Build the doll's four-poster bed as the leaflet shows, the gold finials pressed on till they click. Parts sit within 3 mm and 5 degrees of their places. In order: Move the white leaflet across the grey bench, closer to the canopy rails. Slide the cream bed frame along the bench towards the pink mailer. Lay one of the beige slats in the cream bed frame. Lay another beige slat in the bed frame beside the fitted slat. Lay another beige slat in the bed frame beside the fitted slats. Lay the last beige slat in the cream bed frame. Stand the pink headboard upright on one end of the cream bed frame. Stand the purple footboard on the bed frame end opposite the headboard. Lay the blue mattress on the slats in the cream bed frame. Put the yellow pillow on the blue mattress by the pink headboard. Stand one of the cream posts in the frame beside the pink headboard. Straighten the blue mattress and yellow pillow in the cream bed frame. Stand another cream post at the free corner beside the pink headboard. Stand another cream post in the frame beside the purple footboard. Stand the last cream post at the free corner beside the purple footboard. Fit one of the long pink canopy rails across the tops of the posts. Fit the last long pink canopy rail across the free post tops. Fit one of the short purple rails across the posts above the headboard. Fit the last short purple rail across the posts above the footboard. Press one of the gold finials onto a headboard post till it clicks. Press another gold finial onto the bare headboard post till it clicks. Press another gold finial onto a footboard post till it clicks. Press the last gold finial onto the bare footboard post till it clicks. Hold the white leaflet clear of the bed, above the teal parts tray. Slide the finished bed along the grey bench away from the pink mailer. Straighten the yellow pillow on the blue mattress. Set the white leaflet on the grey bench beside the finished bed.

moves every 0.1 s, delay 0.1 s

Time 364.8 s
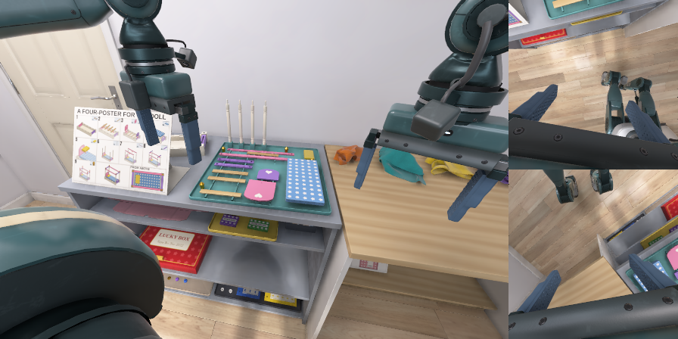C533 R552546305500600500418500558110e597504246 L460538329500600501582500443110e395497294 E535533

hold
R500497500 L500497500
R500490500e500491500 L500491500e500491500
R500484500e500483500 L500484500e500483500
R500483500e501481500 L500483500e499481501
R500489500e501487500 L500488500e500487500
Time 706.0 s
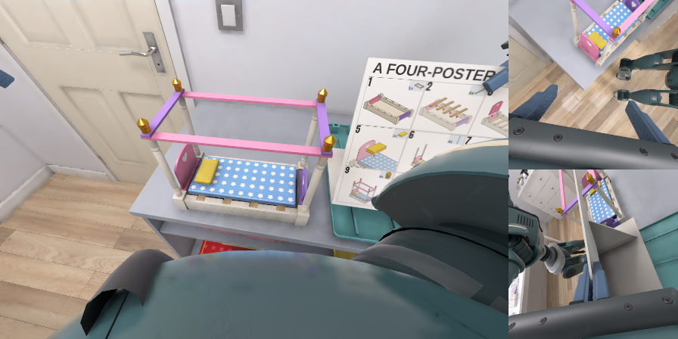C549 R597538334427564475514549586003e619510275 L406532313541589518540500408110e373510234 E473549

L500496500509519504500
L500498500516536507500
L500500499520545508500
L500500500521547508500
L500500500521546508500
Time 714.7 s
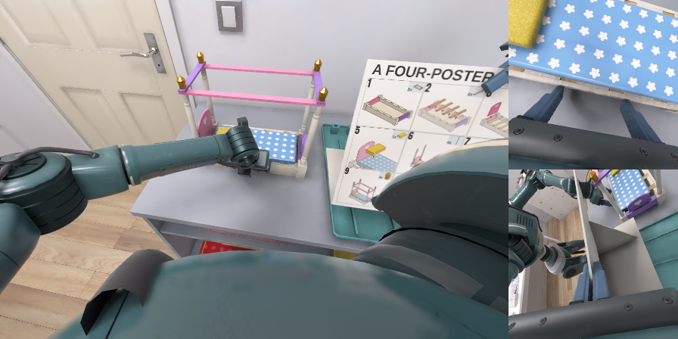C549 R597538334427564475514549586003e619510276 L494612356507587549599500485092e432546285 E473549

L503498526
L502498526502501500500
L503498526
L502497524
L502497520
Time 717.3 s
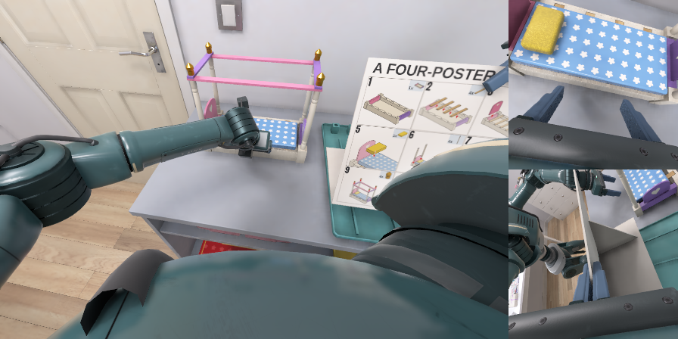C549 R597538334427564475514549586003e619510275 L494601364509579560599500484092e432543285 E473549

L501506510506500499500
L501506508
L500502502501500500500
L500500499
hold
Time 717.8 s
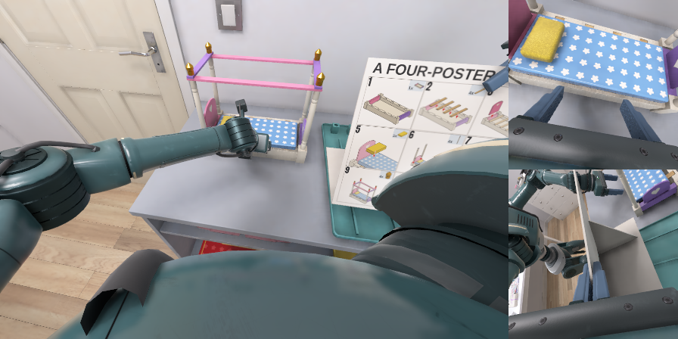C549 R597538334427564475514549586003e619510275 L494602367510574567599500484092e431544285 E473549

L500501501
L500505503
L501508506
L502507507
L502503507
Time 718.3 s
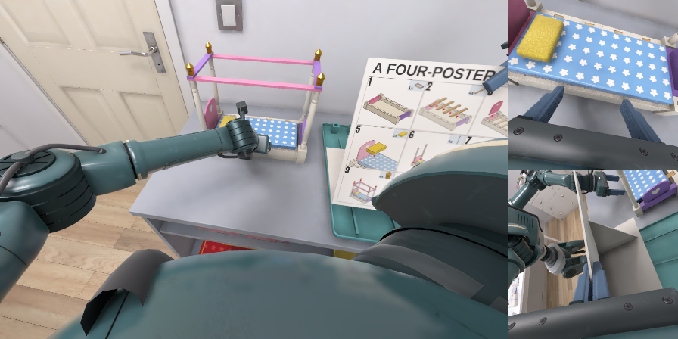C549 R597538334427564475514549586003e619510275 L494605369510574567599500484092e434546285 E473549

L501501507
L502500508
L502500508
L501500507
hold
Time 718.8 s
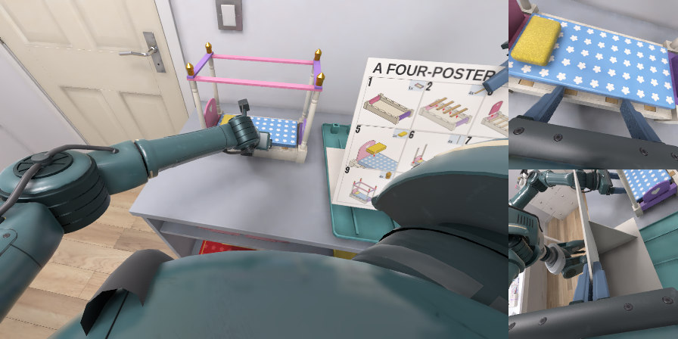C549 R597538334427564475514549586003e619510275 L495605373510574567599500484092e437547285 E473549

hold
hold
L500500501
L500500502
L500500502
hold
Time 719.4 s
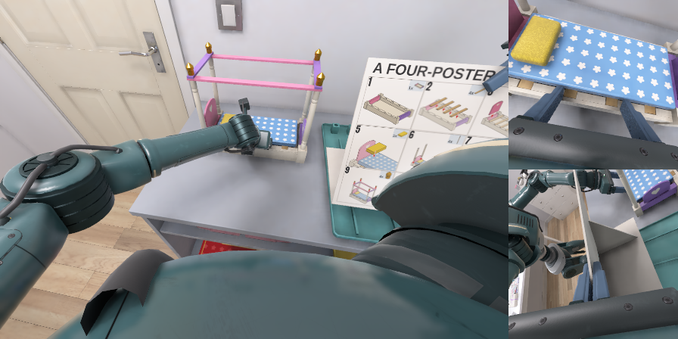C549 R597538334427564475514549586003e619510275 L495605374510574567599501484092e438547285 E473549

hold
hold
L499490496
L499480492
L498477491
L499481492500498498500
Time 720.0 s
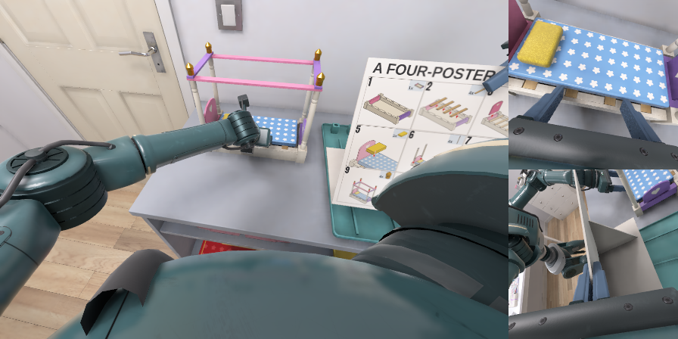C549 R597538334427564475514549586003e619510275 L495600372510574567599500484092e435543286 E473549

L499489496498486487500
L500496499496472476500
L499500500494466470500
L500500500494465469500
L499500500495465469500
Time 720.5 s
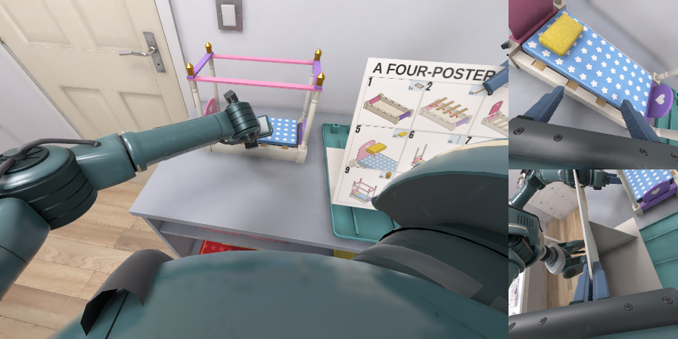C549 R597538334427564475514549586003e619510275 L495596370510574566594471518092e433545285 E473549

L501500500495465469500
L500500500495465469500
L500500500495465469500
L500500500495465469500
L500500500495465469500e503510497
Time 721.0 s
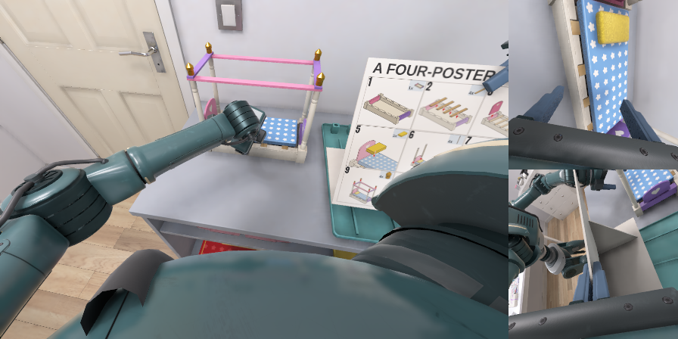C549 R597538334427564475514549586003e619510275 L494596370510575566536436568092e434554283 E473549

L500500500495465469500e501503499
L500499500495465469500e500500500
L500499500495465469500e500500500
L499500499495467470500e498498501
L496500497497477479500
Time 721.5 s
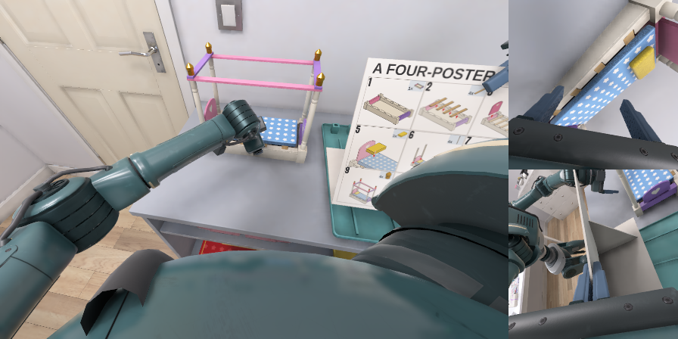C549 R597538334427564475514549586003e619510275 L495596370510575566445449566092e435556283 E473549

L491499494501489488497
L485499490504493489500
L480498489505491487500
L478498490505490485500
L478498493506490485492
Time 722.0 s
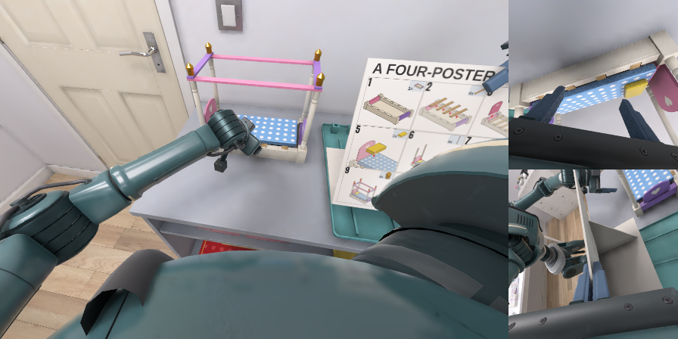C549 R597538334427564475514549586003e619510275 L487595366514569571420466549089e422564277 E473549

L478498498506490485500e478516484
L479497503506489485489
L480497511506489485500
L481498518505490485488
L483499524505490485500
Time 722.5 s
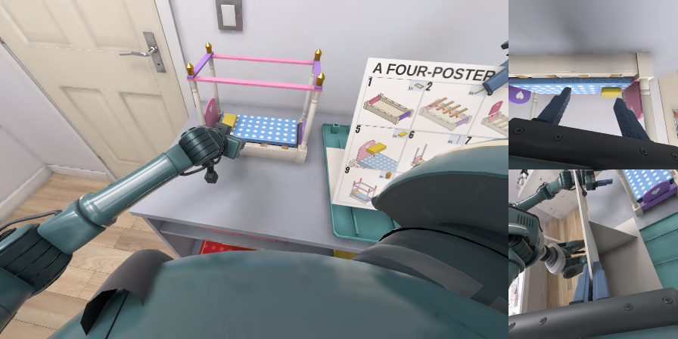C549 R597538334427564475514549586003e619510276 L476594368516556581405486529065e415572270 E473549

L485500526505491487500e505503501
L492503523504494492500e506496506
L497505519502497496500e508494507
L501504511
hold
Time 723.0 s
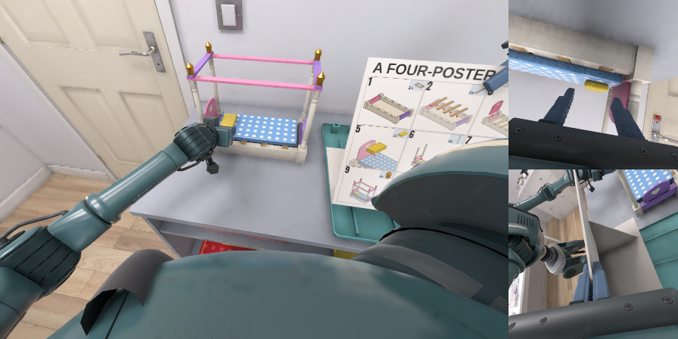C549 R597538334427564475514549586003e619510275 L471595379516548586402501517060e419571272 E473549

hold
hold
L499504506501499501500e500490506
L499507512e501481511
L499506513501499501500e505484510
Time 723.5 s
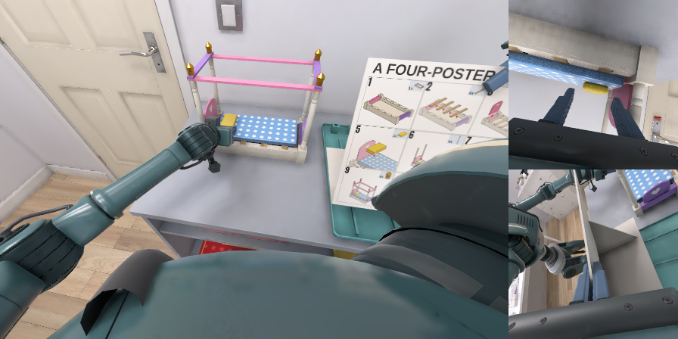C549 R597538334427564475514549586003e619510276 L471596382515547587401500516060e419570273 E473549

L500505511501499501500e508492507
L501505510
L501505510
L501504509
L501504508
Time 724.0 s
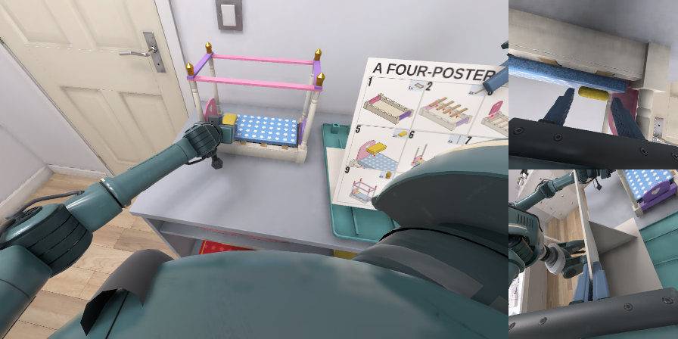C549 R597538334427564475514549586003e619510275 L471599388513547587401499515060e423565277 E473549

L501503505
hold
hold
L500499499500500500460
L500500500500500500460
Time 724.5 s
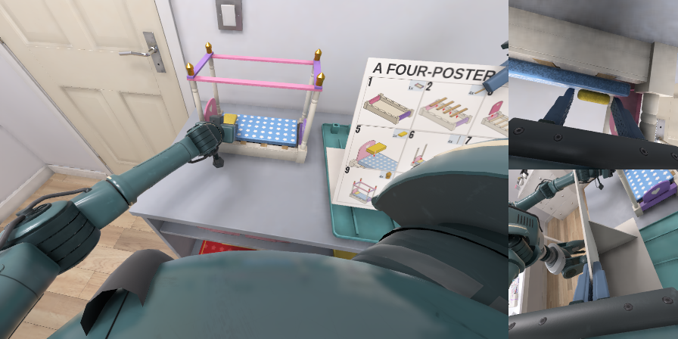C549 R597538334427564475514549586003e619510275 L472600389513547587401499516060e426564278 E473549

L500500500500500500460
L500500500500500500460
L499499500500500500490
L499497500500500500490
L500496500500500500490
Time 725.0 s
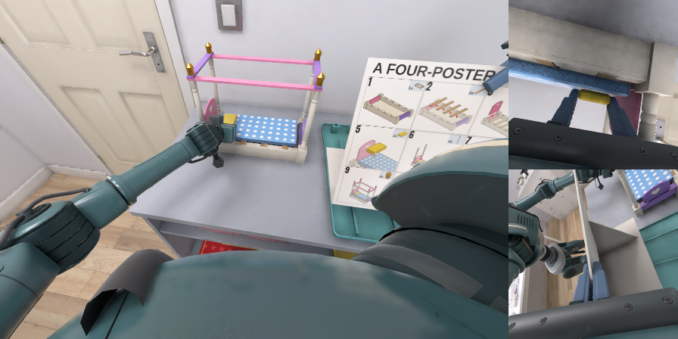C549 R597538334427564475514549586003e619510275 L472600389513547587401499516047e425564278 E473549

L499496501
L498497501
L497498501
L497500502
L498502501
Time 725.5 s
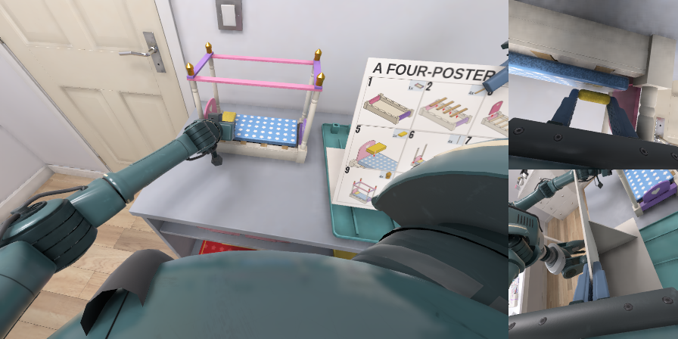C549 R597538334427564475514549586003e619510275 L470598390513547587401499516047e425563278 E473549

L500503500
hold
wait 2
L500501500
L500502500
hold
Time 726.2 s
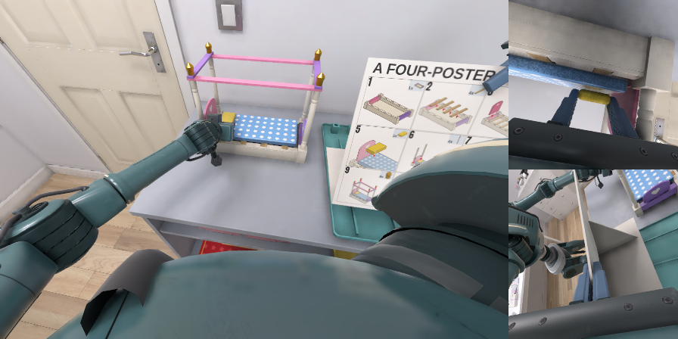C549 R597538334427564475514549586003e619510275 L470599390513547587401499516047e425564278 E473549

L500501500
hold
hold
hold
L500500500500500500510
L500500500500500500507
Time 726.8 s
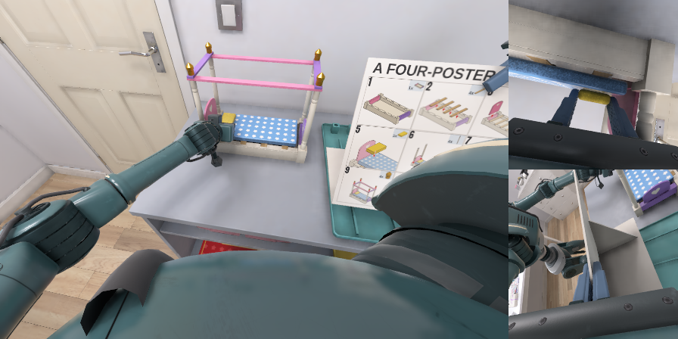C549 R597538334427564475514549586003e619510275 L470600390513547587401499516047e426564278 E473549

hold
hold
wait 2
L498496492
L497492484
L497489479
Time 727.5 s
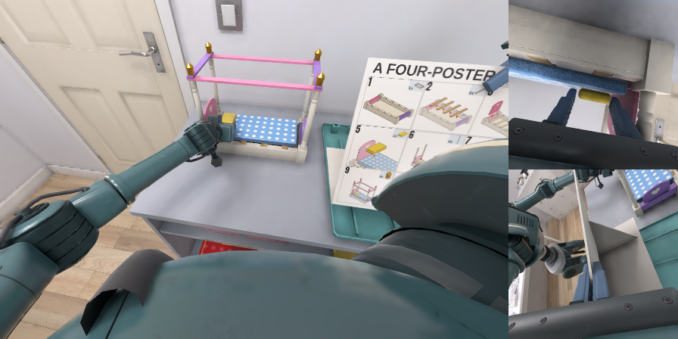C549 R597538334427564475514549586003e619510275 L470599388513547587401499516054e422565276 E473549

L497487476e475498491
L496484469e468490491
L495481463500501501500e464484490
L495481462499505505500e466481490
L495482465499509508500e469478490
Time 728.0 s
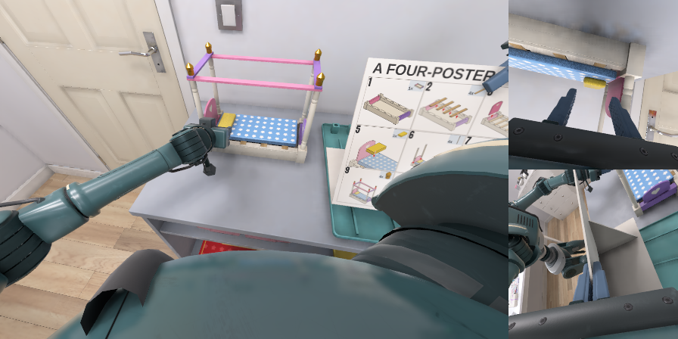C549 R597538334427564475514549586003e619510275 L468591374513546588401498516054e409562272 E473549

L496485471498513511500e473475492
L496487477498514513500e478473494
L497489481498515513500e483472496
L497491484498515513500e485471496
L497492485499515513500e487470496
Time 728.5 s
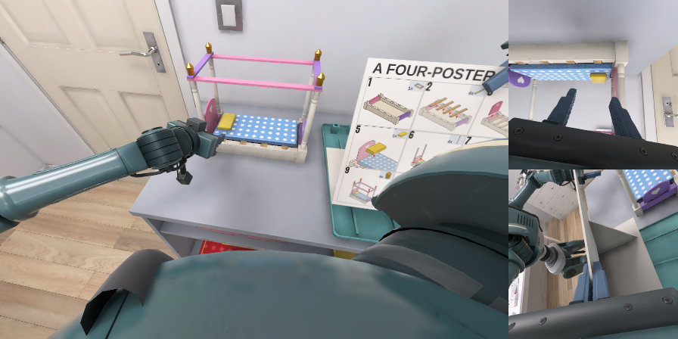C549 R597538334427564475514549586003e619510275 L466583358523553582411478540054e394546268 E473549

L497492485499514513500
L497492486498514513500
L497492486498514513500
L496492485498514513500
L497492485498515513500
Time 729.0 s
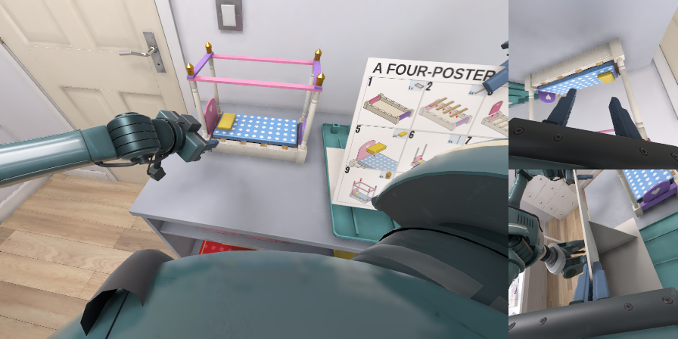C549 R597538334427564475514549586003e619510275 L465578351530561573432460561054e390530265 E473549

L496491485499515513500
L496492485499514513500
L496492485498514513500
L496492485498514513500
L496492486499514513500
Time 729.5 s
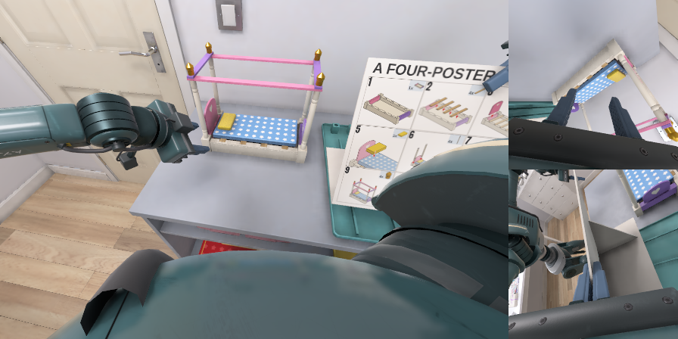C549 R597538334427564475514549586003e619510275 L463574343532571563462449577054e389516262 E473549

L495492486499515513500
L495491485498515513500
L496491485498514513500e503481495
L496492485499514513500
L496492486499514513500
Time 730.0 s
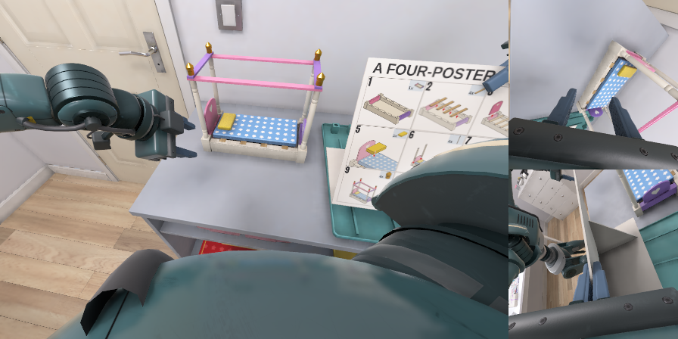C549 R597538334427564475514549586003e619510275 L461569335529580553496446584054e389507259 E473549

L495492486498514513500
L495491485498515513500
L495491485499515513500
L495491485499514513500
L494491486498514513500
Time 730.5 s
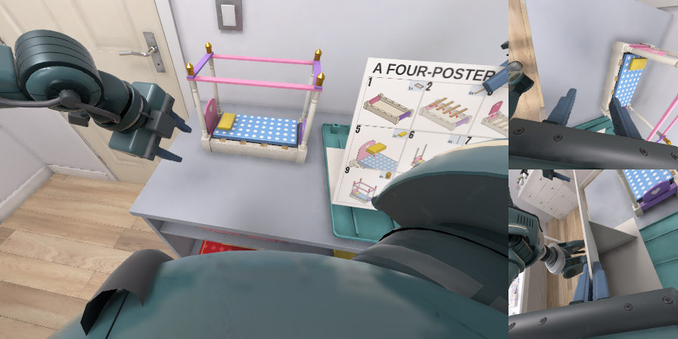C549 R597538334427564475514549586003e619510275 L458565327522587544532451581054e390501256 E473549

L494492486498514513500
L495491486499515513500
L495491486499515513500
L494491486498514513500
L494491486498514513500
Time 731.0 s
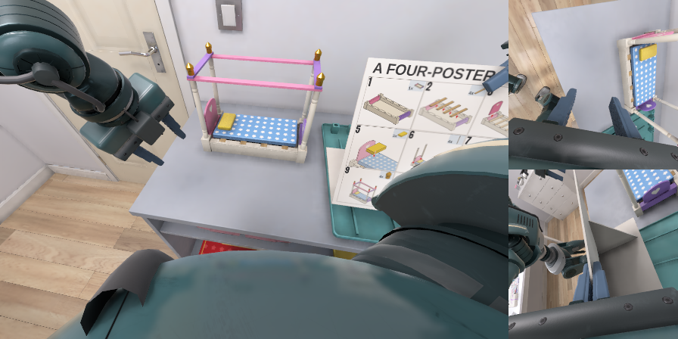C549 R597538334427564475514549586003e619510275 L456560320512592538560463571054e391497254 E473549

L494491486498514513500e506486495
L494491486499514513500
L494491486499514513500
L494490487499514513500
L495491488498513512500
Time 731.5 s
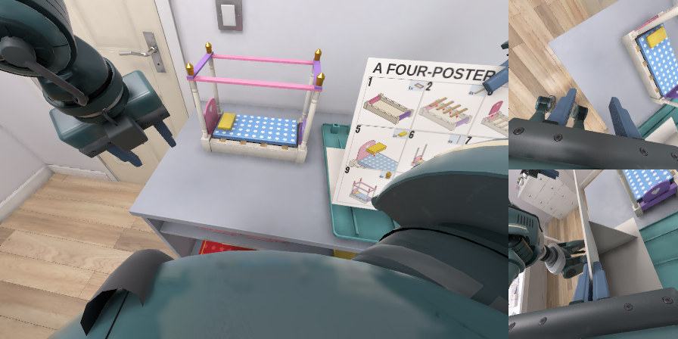C549 R597538334427564475514549586003e619510275 L452555312497594533585484551054e393490251 E473549

L495491489498512511500
L496494491499510509500
L497496494500506506500
L498498497500503503500
hold
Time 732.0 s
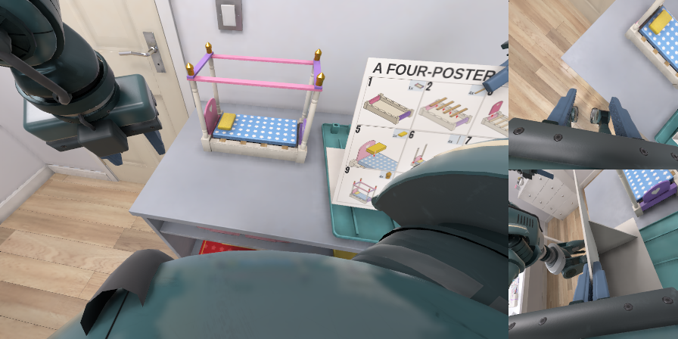C549 R597538334427564475514549586003e619510275 L450551307488593533594500535054e395487250 E473549

hold
hold
R491499500
R480498501
R466500503
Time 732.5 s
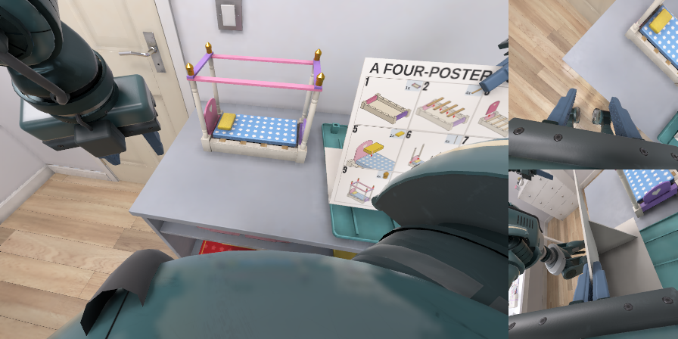C549 R593538334427564475514549586003e619509275 L450551307487594533594500535054e395487250 E473549

R455503504
R448504504
R446504504
R444504504
R445504504
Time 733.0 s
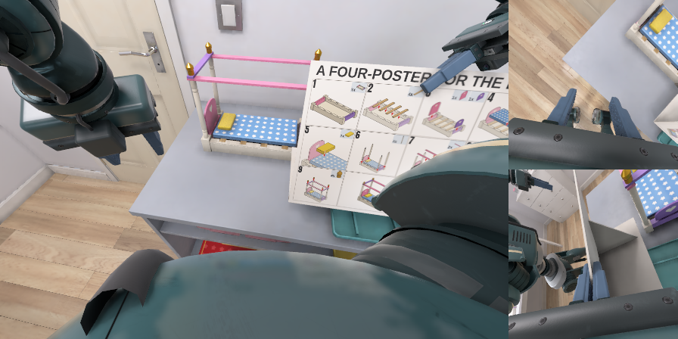C549 R569540336428564475514549586003e619509275 L450551307487594533594500535054e395487250 E473549

R445505504
R445505504
R444505504499501501500
R445504505
R444505505499500501500
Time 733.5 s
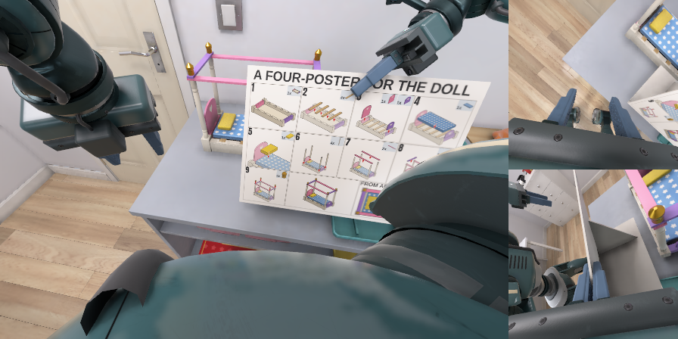C549 R540543338428564475515550586003e617515286 L450551307487594533594500535054e395487250 E473549

R444505505
R444505505 L500500500
R444504505499501502500
R443503504
R444504503
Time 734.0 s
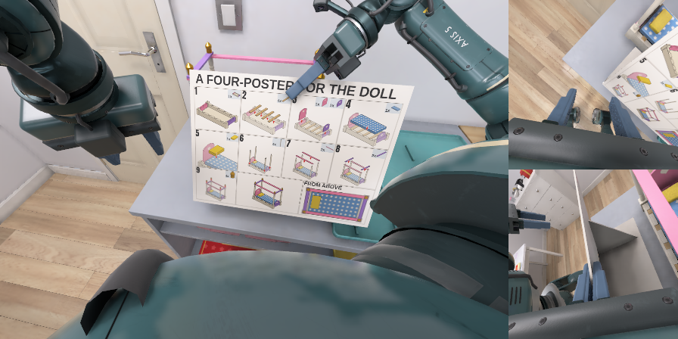C549 R507546341428565475515549586003e600547315 L450551307487594533594500535054e395487250 E473549

R444505504498500501500
R446506504
R449507504
R455509503
R471513502
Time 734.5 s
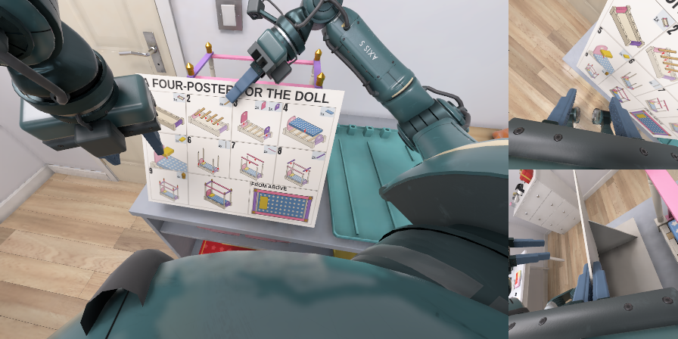C549 R480549342427564475515550585003e577555328 L450551307487594533594500535054e395487250 E473549

R488516501
R498512501
hold
hold
hold
hold
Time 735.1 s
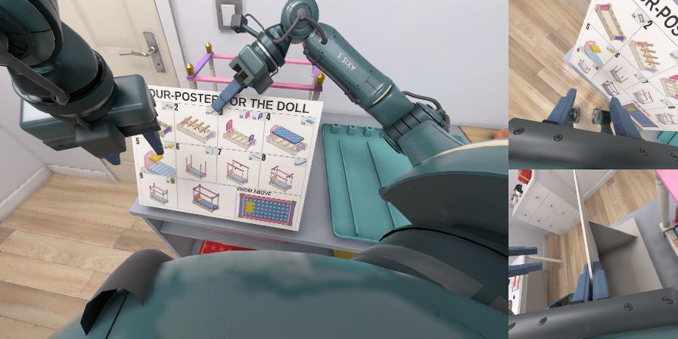C549 R476554343427564475515551585003e575557328 L450551307488594533594500535054e395487250 E473549

hold
R501499500
R502499499
hold
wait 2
R500505498500500500500
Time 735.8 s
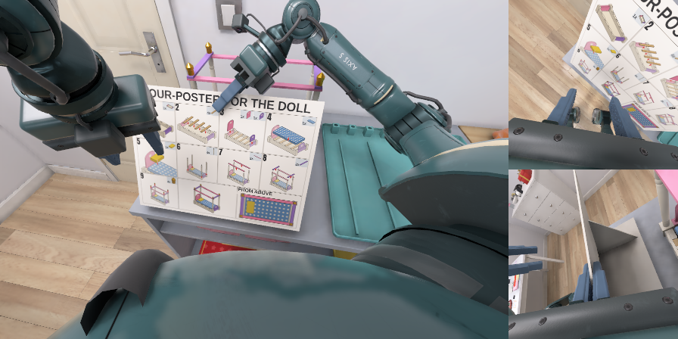C549 R477554343427564475515551585003e575557328 L450551307488594533594500535054e395487250 E473549

R500511496
R501512496
R501509498500499499500
R500505499
hold
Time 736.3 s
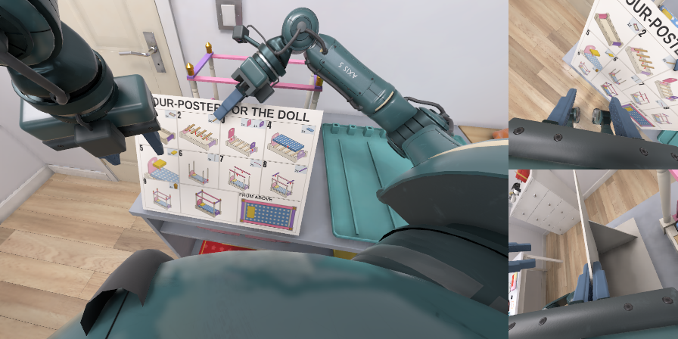C549 R477559341428564475514550586003e577559327 L450551307487594533594500535054e395487250 E473549

hold
R500500499500500500532
hold
hold
hold
